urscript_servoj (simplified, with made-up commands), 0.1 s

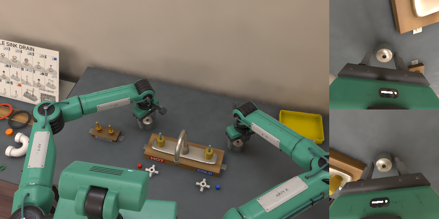R joints 110 60 -123 102 -83 72 11, 571 -385 39, 1 1 -100, 46 -89 0, 63. L joints 90 13 -97 75 -89 84 -69, 658 5 37, 1 1 -100, -75 66 0, 59. Torso joints 572. Base. Camera -222 -188 1260, 61 8 -79, 9 -100 -3
right: servoj([1.9253, 1.0481, -2.1508, 1.7843, -1.4552, 1.2604, 0.1953])
right: rq_move(110)
left: servoj([1.5690, 0.2286, -1.6865, 1.3177, -1.5550, 1.4586, -1.1993])
left: rq_move(117)
set_torso([0.572])
set_base([0.000, 0.000, 0.0000])

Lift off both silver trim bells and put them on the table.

right: servoj([1.9268, 1.0493, -2.1499, 1.7856, -1.4538, 1.2616, 0.1932])
right: rq_move(104)
left: servoj([1.5693, 0.2291, -1.6864, 1.3190, -1.5549, 1.4591, -1.1993])
left: rq_move(102)
set_base([0.000, 0.000, -0.0005])
